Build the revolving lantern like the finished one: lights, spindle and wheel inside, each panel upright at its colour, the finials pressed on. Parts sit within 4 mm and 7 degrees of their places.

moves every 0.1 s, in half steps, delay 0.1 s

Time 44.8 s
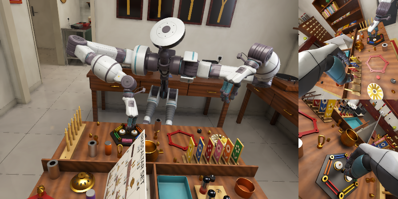C526 R484660484486599504525507403005t523544654i530567652m506572652e389567561 L610593464500600500583500555038t521471653i530413655m505413655e699591550

Rt500497500i500504501m500503500
Rt499491499i500509501m500509500
Ri500510502m500509502
Rt499494500i500508502
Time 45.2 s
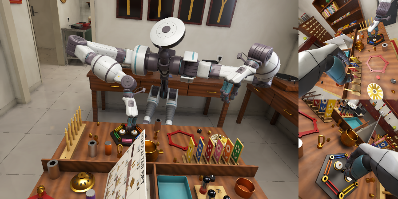C526 R484660484486599504525507403016t522539653i530574653m506577652e389567561 L610593464500600500583500555038t521471653i530413655m505413655e699591550

Rt499498500m500502502
Rm500499500
R500498500m500499500
hold
hold
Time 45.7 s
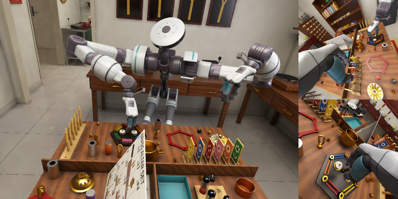C526 R484660484486599504525507403024t521535653i530580655m506581654e389566561 L610593464500600500583500555038t521471653i530413655m505413655e699591550

hold
R500472502 L502514504t500503500i500496500m500497500
R500442500 L507528508t500507500i500493500m500493500
R500408500 L511538511t500510500i500490500m500490500
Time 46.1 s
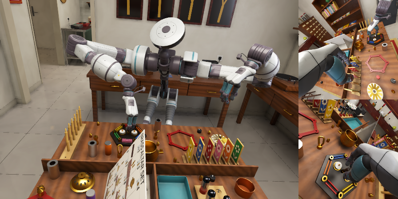C526 R484654484487599504525507403024t521535653i530580655m506581654e389563563 L610595465500600500583500555044t521474653i530410655m505410655e700592552

R496394502e498454534 L511540513t500511500i500489500m500489500
R478392505500500498500e486466553 L511552515t500511500i500489500m500489500
R453404511e473480572 L513560515t500511500i500489500m500489500
R421414517500502496500e458500595 L513566517500502500500t500512500i500489500m500489500
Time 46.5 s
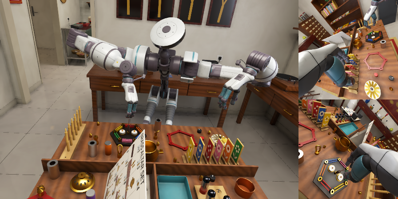C526 R480633485487599503525507403024t521535653i530580655m506581654e386556573 L613606467500600500583500555071t521487653i530396655m505396655e703594559

R399420523500502496500e451520609 L515566519t500512500i500489500m500489500
R387424526500502494500 L513568519t501512500i500489500m500489500
R383428526500502494500 L515568519t501511500i500489500m500489500
R383428526500502494500 L515570519t500511500i500489500m501489500
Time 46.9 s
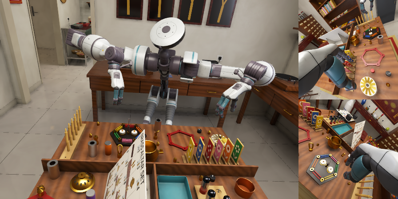C526 R458618490492600503524504403024t521535653i530580655m506581654e376562596 L616619471500600500584500554101t522502653i530381655m505382655e706595569

R383428526500502494500e472544594 L517570519500502500500t500508500
R383428526500502496500e478544584 L517568519
R383430526498502496500e485540573 L515570517
R383430526500502496500e488536563 L513568517
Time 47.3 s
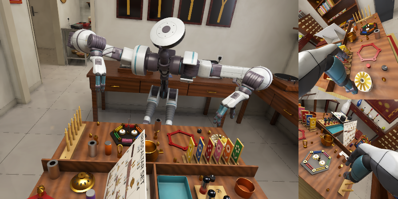C526 R435603495496600501523502403024t521535653i530580655m506581654e371571614 L619634475500600500584500554115t521510653i530374655m506375655e708594577

R383428526500502496500 L513566515
R387430524500502496500 L513562513
R395436523500500496500 L511562511
R413446518 L507552510
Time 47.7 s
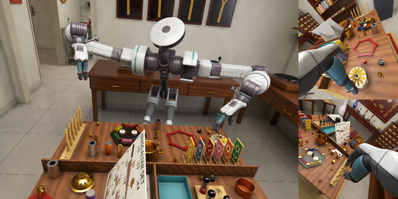C526 R412589500500600500523500403024t521535653i530580655m506581654e369576624 L622647478500600500584500554115t521510653i530374655m506374655e709594582

R435458512500502500500 L504544506500502500500
R464478506 L504538502e502508504
L504534500
R500500498 L502520500
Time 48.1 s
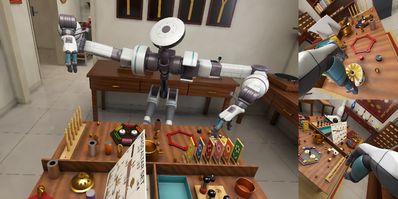C526 R403584502501600500522500402024t521535653i530580655m506581654e369577626 L622655479500600500585500553115t521510653i530374655m506374655e709595583

hold
hold
hold
hold
hold
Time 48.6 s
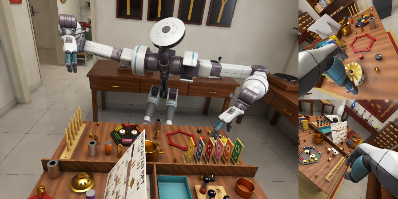C526 R403583502500600500522500402024t521535653i530580655m506581654e369576625 L622656479500600500585500553115t521510653i530374655m506374655e709594583

R500500500 L498514500
L498532498
L498548498
L500554500
L500548500498498500500
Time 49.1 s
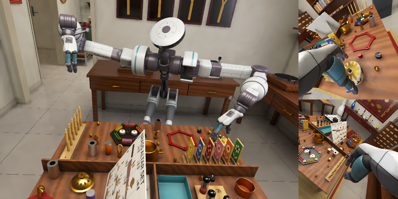C526 R403583502500600500522500402024t521535653i530580655m506581654e369576625 L622663479500600500585500553115t521510653i530374655m506374655e709595582

L500536500
L500518502
L500506502
hold
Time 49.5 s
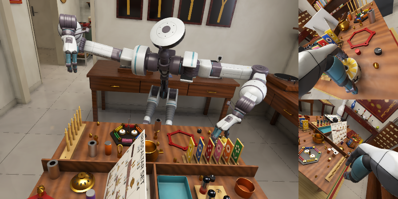C526 R403583502500600500522500402024t521535653i530580655m506581654e369576625 L622670479500600499584500554115t521510653i530374655m506374655e709595582

hold
Lt501498500i500498499m499506500
Lt502489503i501506502
Lt502489502m499506500
Lt502489502i501506502m499506500
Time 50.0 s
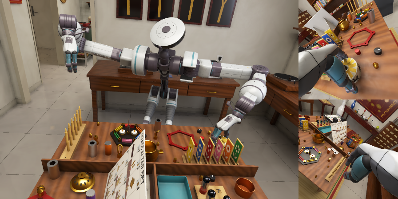C526 R403583502500600500522500402024t521535653i530580655m506581654e369576625 L622670479500600499584500554105t523504654i530378656m505380655e709595582

Lt502488501i500506501m500506500
Lt501488501i500506501m500506500
Li500506501m500506500
Lt501488501m500505500
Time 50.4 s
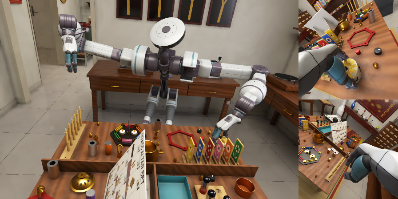C526 R403583502500600500522500402024t521535653i530580655m506581654e369576625 L622669479500600499584501554091t524497655i531384657m505387655e709595582

Li500502501m500506500
Li500501500m500506500
hold
hold
L498480498
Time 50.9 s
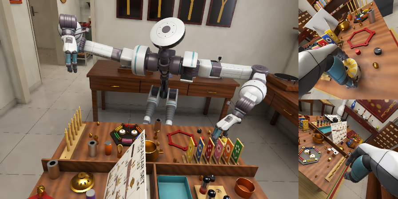C526 R403583502500600500522500402024t521535653i530580655m506581654e369576625 L622669479500600499584501554088t525495656i531385657m505388655e709595582

L496454498500502500500
L486424501500504500500
L470408502500506500500i500501500
L440406502500508500500
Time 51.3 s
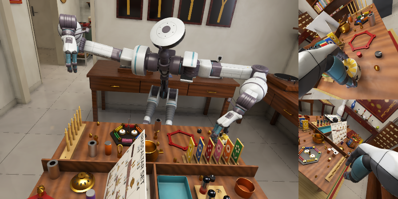C526 R403583502500600500522500402024t521535653i530580655m506581654e369576625 L620659479500600499585501552088t525494656i531385657m504387655e709594582

L410418506502510500500t500491501i500502501m500505500
L384438508502514500500t500490501
L372456507502514500500
L364470507500516500500e462514384
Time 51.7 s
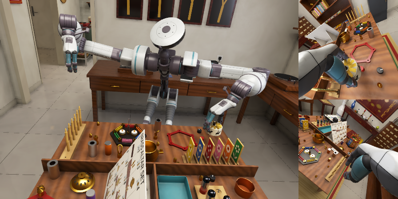C526 R403583502500600500522500402024t521535653i530580655m506581654e369576625 L601643480500600499589500545087t526493656i531385658m504387655e705597565

L362478509500516500500
L362480509500518500500
L362484509500518502500
L362484509500518502500e424504381
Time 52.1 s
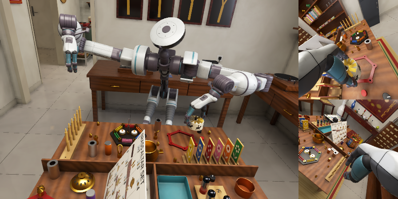C526 R403583502500600500522500402024t521535653i530580655m506581654e369576625 L573638481501600500594499534087t526493656i531385658m504387655e694600539

L362484509500518502500e412500382
L362482509500518500500e400498382
L360484509500518502500e390498389
L360484509500518502500e385494397
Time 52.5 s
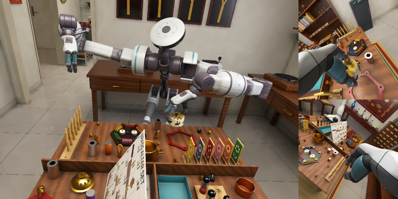C526 R403583502500600500522500402024t521535653i530580655m506581654e369576625 L545635482501600500597499522087t526493656i531385658m504387655e674599515

L362484509500518502500e384494408
L362482509498516502500e374496414
L362482509498514502500e373492424
L362484509500514502500e367492433
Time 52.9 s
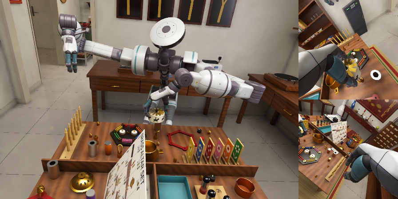C526 R403583502500600500522500402024t521535653i530580655m506581654e369576625 L516632483500600500599500510087t526493656i531385658m504387655e649598496

L366486509500512502500e372490444
L382500508500510502500e387496457
L406512506498508502500
L442530502
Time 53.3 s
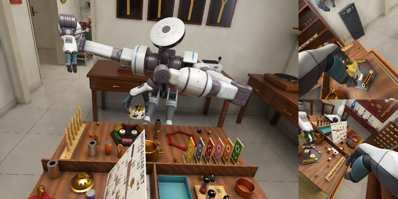C526 R403583502500600500522500402024t521535653i530580655m506581654e369576625 L490630484501600501600499502087t526493656i531385658m504387655e625596486

L474538500498502502500
L496530498
hold
hold
